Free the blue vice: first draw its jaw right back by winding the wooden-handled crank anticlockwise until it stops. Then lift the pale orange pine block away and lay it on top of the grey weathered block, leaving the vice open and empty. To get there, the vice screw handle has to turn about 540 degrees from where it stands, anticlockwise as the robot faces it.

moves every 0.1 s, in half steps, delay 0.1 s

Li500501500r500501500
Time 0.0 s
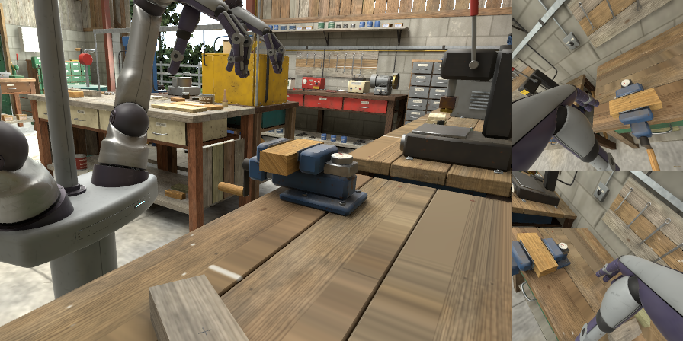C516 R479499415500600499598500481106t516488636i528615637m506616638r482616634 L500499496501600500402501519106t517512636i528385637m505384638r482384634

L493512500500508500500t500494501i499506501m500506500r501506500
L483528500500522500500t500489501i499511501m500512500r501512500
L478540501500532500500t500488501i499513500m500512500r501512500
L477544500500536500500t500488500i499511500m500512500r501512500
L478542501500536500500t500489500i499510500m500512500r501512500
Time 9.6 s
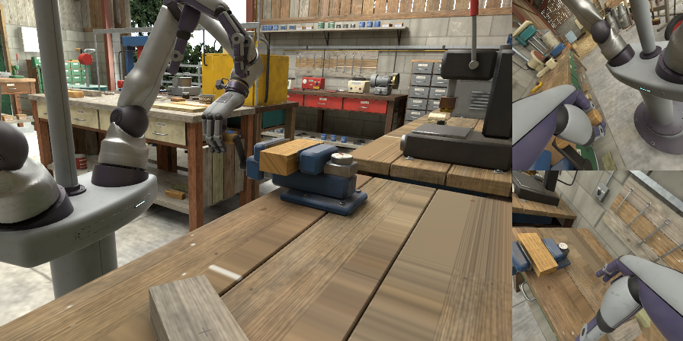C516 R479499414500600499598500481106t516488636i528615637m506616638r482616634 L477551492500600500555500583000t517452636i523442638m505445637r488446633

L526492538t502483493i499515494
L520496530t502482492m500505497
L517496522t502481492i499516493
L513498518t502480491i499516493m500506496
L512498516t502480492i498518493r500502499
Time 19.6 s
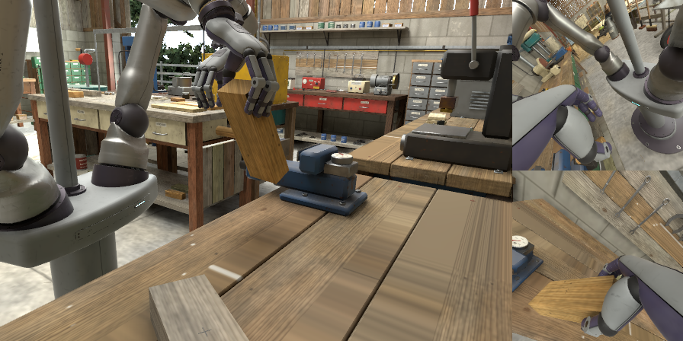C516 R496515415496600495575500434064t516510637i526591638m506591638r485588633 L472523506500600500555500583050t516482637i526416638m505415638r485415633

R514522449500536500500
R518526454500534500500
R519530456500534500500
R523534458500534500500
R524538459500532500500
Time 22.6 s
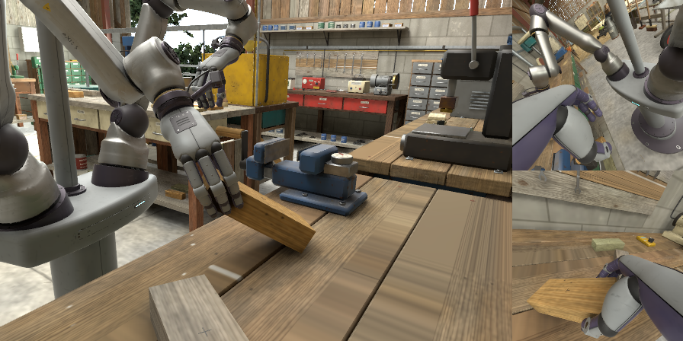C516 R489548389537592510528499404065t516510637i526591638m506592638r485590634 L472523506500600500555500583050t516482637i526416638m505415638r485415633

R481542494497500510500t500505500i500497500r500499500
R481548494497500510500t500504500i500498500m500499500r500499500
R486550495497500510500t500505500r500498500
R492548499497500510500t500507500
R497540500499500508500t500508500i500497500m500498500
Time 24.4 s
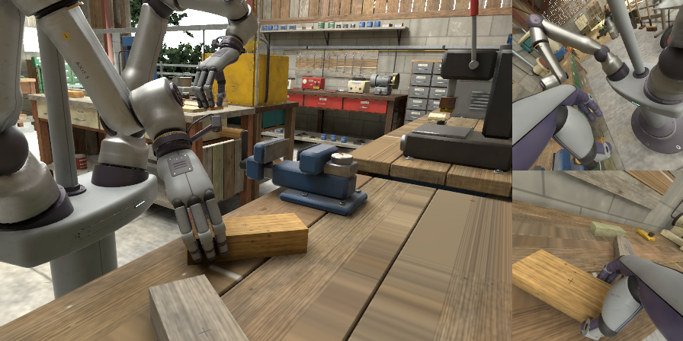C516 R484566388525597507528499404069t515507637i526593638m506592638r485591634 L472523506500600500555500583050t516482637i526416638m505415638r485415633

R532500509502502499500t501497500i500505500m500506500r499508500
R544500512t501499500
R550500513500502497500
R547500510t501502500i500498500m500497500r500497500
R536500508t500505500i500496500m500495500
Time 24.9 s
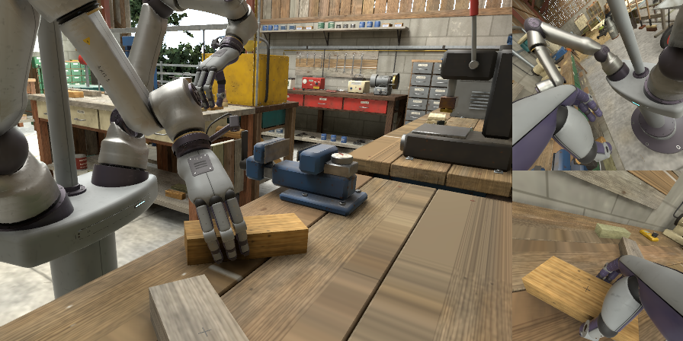C516 R492566390526596507527500404078t516504637i527598638m505598638r484599634 L472523506500600500555500583050t516482637i526416638m506415638r485415633

R522500506m500495500r500496500
R510500503t500504500i500496500m500495500r500496500
Rt500499500i500496500m500495500r500496500
Ri500496500m500495500r500495500
Ri500496500m500501500r500495500
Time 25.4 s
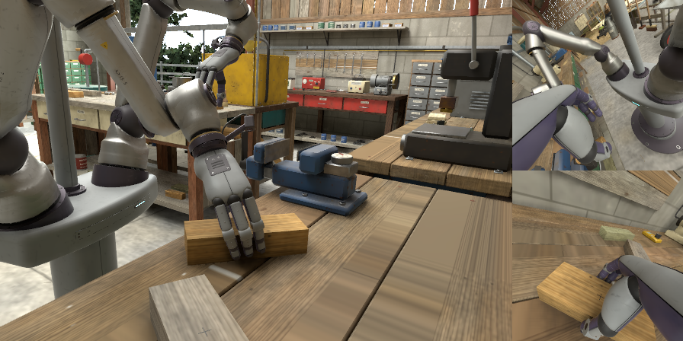C516 R499566392527596507527500404069t516507637i526592638m505591638r484593634 L472523506500600500555500583050t516482637i526416638m505415638r485415633

Ri500496500m500501500r500495500
Rt501505500i500498500m500498500r500496500
Rt501518499i499492499m500494499r500498499
Rt502530497i499486498m500491498r500496499
Rt502532496i499484498m500491498
Rt502533495i499482497m500489498
R500496500r500495500
R500484500
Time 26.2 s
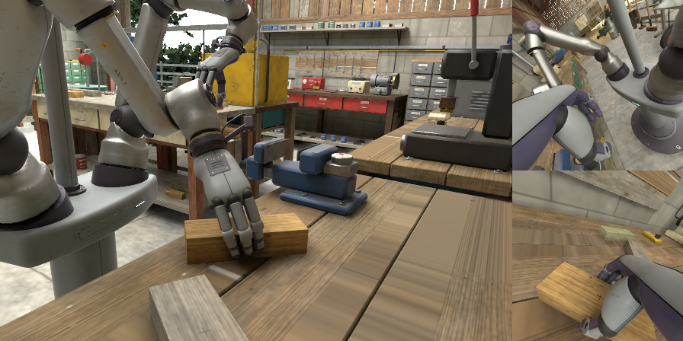C516 R499566392527596507527500404064t517508637i526589638m506589637r485589634 L472523506500600500555500583050t516482637i526416638m505415638r485415633

R502468499t501533495
R502452499
R501442502
R501434502
R500434500
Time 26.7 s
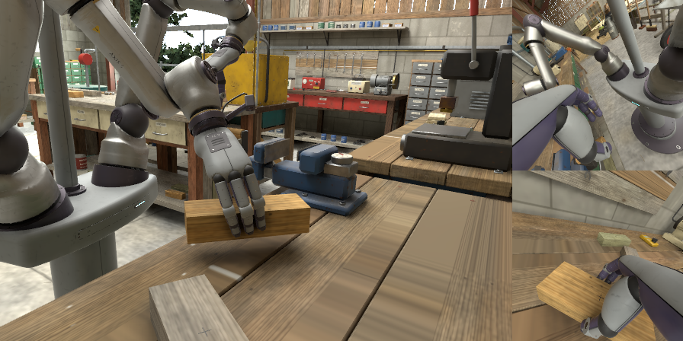C516 R499555392526596507527500404064t516508637i526589638m505589638r485589634 L472523506500600500555500583050t516482637i526416638m505415638r485415633

R500440500
R500454500
R500474500
R500490500
hold
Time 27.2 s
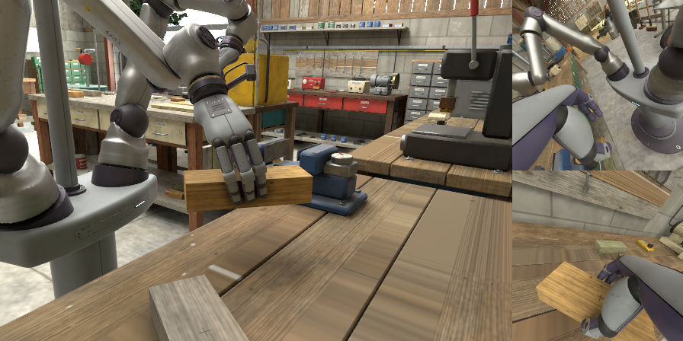C516 R499544392526596507526500404064t516508637i526589638m506589638r485589634 L472523506500600500555500583050t516482637i526416638m506415638r485415633

R500498500
R499498496500502500500
R496492475500514500500
R494486452500526500500
R493484440500532500500
R492484439500534500500
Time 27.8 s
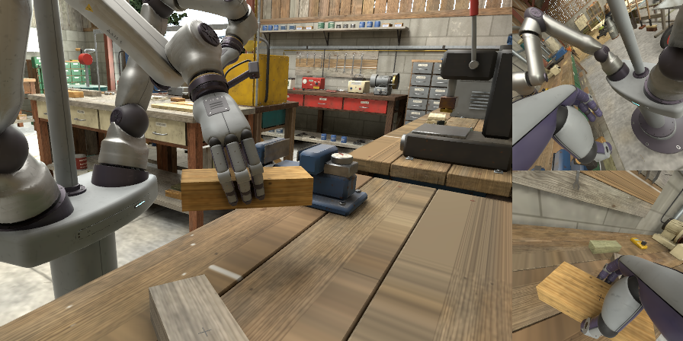C516 R498542386527596504516500401064t516508637i526589638m505589638r485589634 L472523506500600500555500583050t516482637i526416638m505415638r485415633

R492486439500536500500
R493488440500536500500
R494488442500536500500
R492488443500536500500
R494492445501536502500
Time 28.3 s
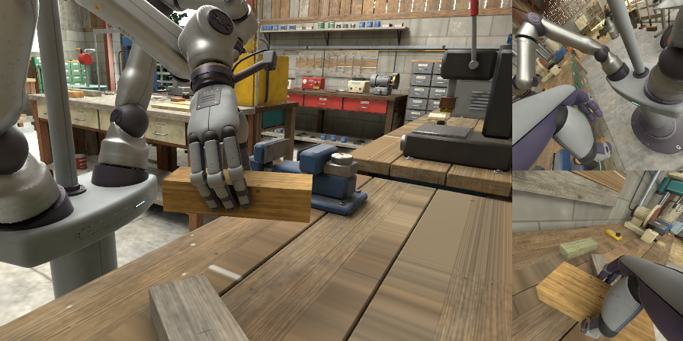C516 R496539371527596497486501401064t516508637i526589638m505589638r485589634 L472523506500600500555500583050t516482637i526416638m506415638r485415633

R494492445500536503500
R494494445498536501500t500533495
R494494445500536500500
R494496442500536500500
R494498442498536501500
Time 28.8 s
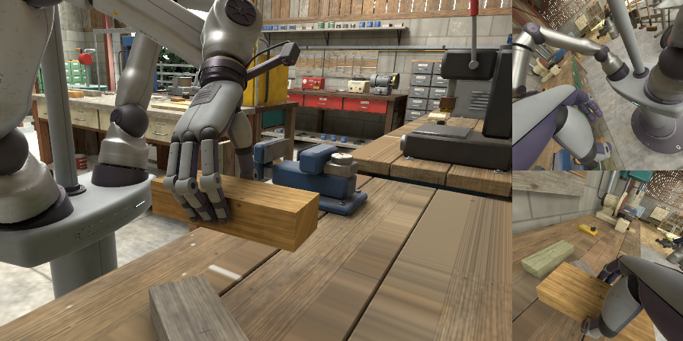C516 R494537355524596488453501412064t516508637i526589638m505589638r485589634 L472523506500600500555500583050t516482637i526416638m505415638r485415633

R493498440498536501500
R494498439500536500500
R493500438500536500500
R494502435500536500500
R494502439500532500500
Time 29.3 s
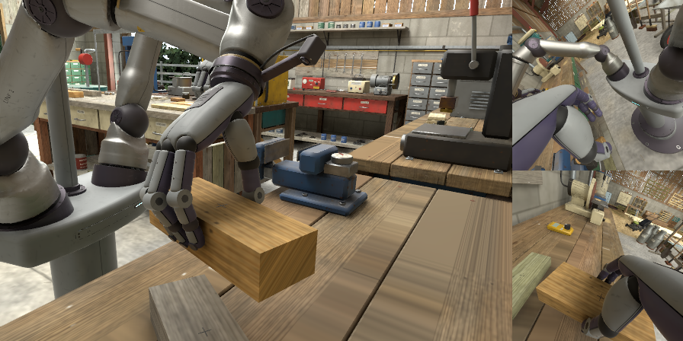C516 R492537337518597481423501436064t515508637i526589638m506589638r485589634 L472523506500600500555500583050t516482637i526416638m505415638r485415633

R494502449498524501500
R496500471498514501500
R500498490
hold
hold
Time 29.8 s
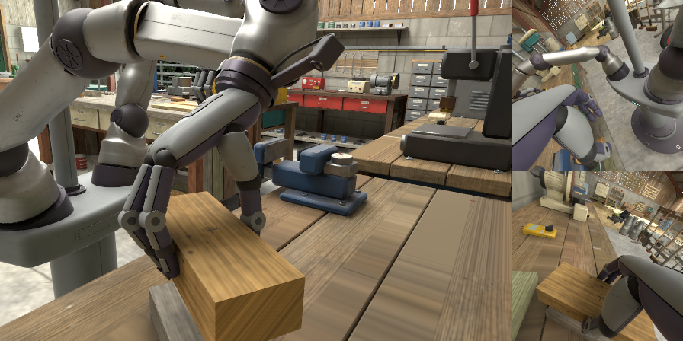C516 R490538326513597478412501452064t515508637i526589638m506589638r485589634 L472523506500600500555500583050t516482637i526416638m505415638r485415633

R500520503499500498500
R498542501
R497552500
R498552501500502500500t502533495m500489498r500495499
R498546501
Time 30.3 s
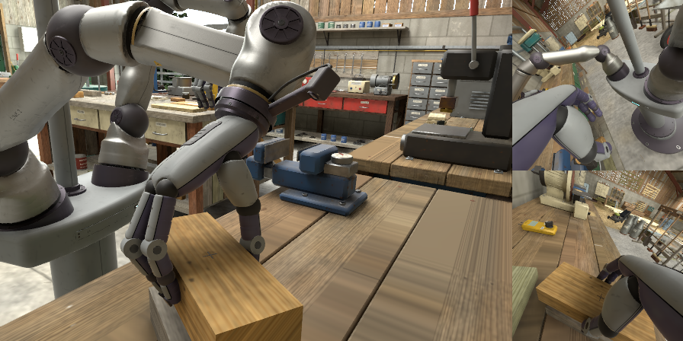C516 R490546326514596477413501452064t515508637i526589638m506589638r485589634 L472523506500600500555500583050t516482637i526416638m506415638r485415633

R498538501
R498526501
R500516500
R500506500
hold
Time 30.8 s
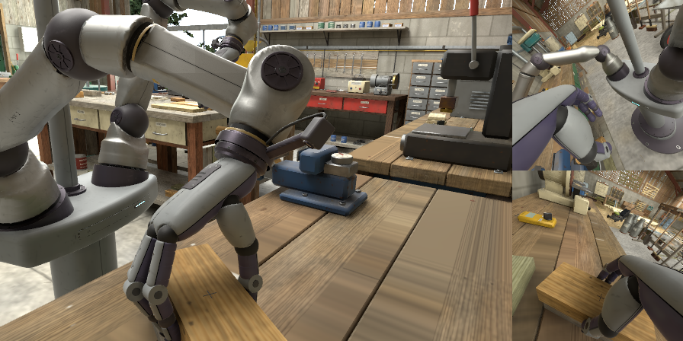C516 R490555326513596477412501452064t515508637i526589638m505589638r485589634 L472523506500600500555500583050t516482637i526416638m506415638r485415633

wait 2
Rt501523498i499488499m500492499r500497500
Rt500507500i500496500m500498500r500499500
Rt500499500i500501500m500501500r500501500
Rt500499500i500501500m500502500r500502500
Rt500499500i500502500m500502500r500502500
R500498500t500499500i500503500m500503500r500503500
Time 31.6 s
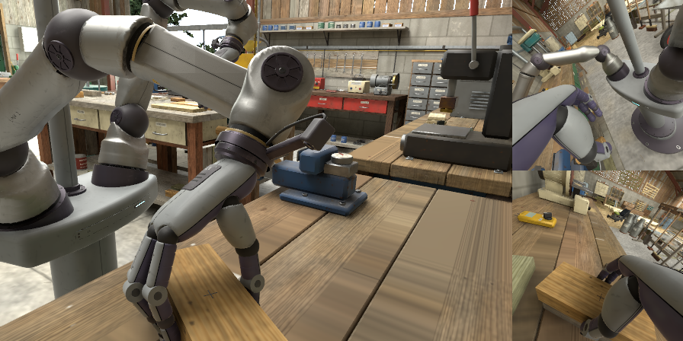C516 R490555326513596477412501452069t516505637i526591638m506591638r485590634 L472523506500600500555500583050t516482637i526416638m505415638r485415633

R500484500t500495500i501508500m500508500r499508500
R500466500t500490500i501512500m500513500r499513500
R498448501t500493500i501510500r499512500
R496436505t501498500
R485428516i500502500
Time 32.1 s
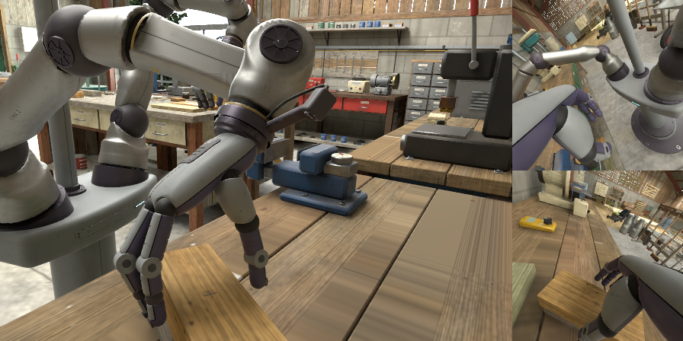C516 R490546326513596477412501452090t516497637i527603638m506604638r483604634 L472523506500600500555500583050t516482637i526416638m506415638r485415633

R469428528
R456438535
R454454539
R461468534
R469476528
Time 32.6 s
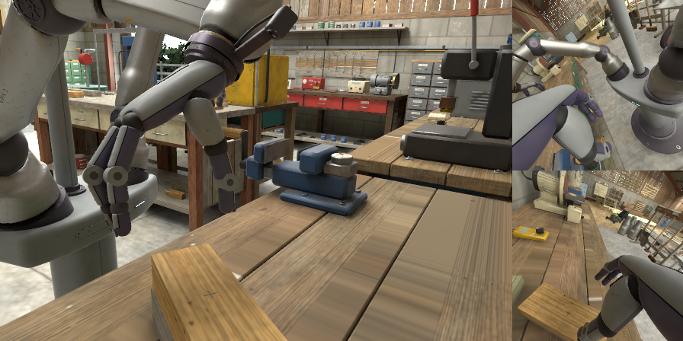C516 R480530335514596477412501452090t517498637i527604638m505604638r483605634 L472523506500600500555500583050t516482637i526416638m505415638r485415633

R482488516
hold
hold
hold
hold
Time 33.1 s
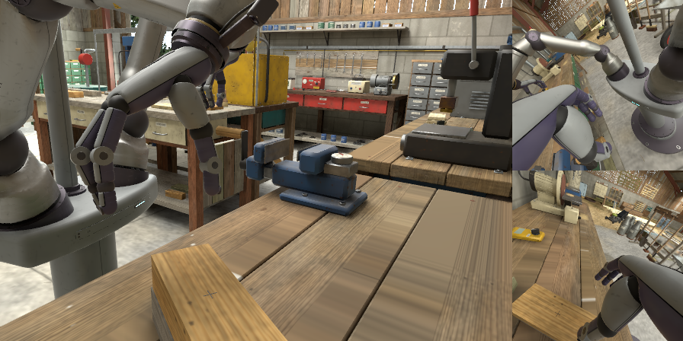C516 R477528338513596477412501452090t517498637i527604638m505604638r483605634 L472523506500600500555500583050t516482637i526416638m505415638r485415633

hold
hold
hold
hold
hold
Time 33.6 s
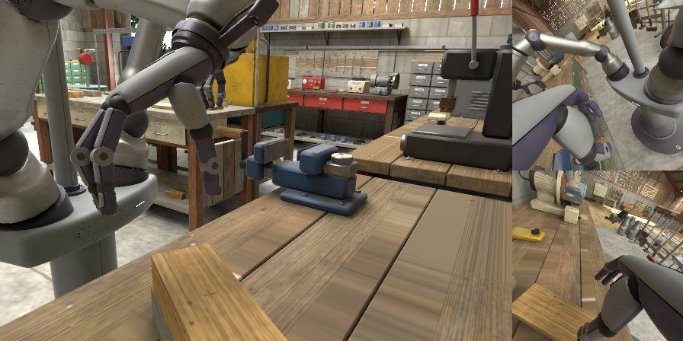C516 R477528338513596477412501452090t517498637i527604638m505604638r483605634 L472523506500600500555500583050t516482637i526416638m506415638r485415633

hold
hold
hold
hold
hold
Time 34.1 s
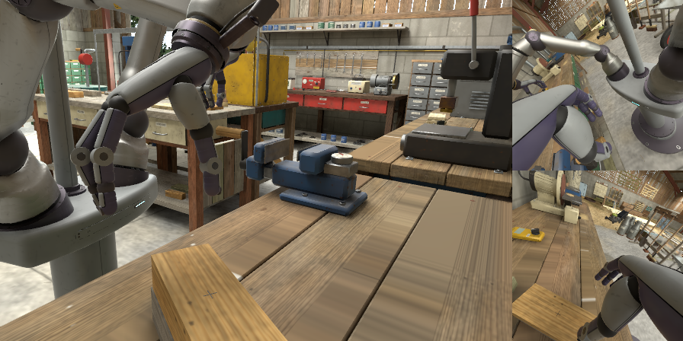C516 R477528338513596477412501452090t517498637i527604638m506604638r483605634 L472523506500600500555500583050t516482637i526416638m505415638r485415633

hold
hold
hold
hold
hold
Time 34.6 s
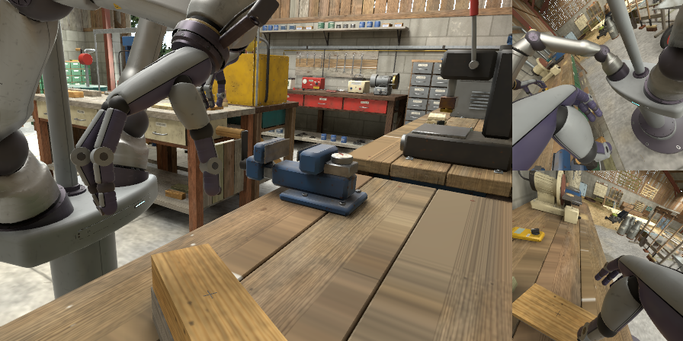C516 R477528338513596477412501452090t517498637i527604638m505604638r483605634 L472523506500600500555500583050t516482637i526416638m505415638r485415633

done
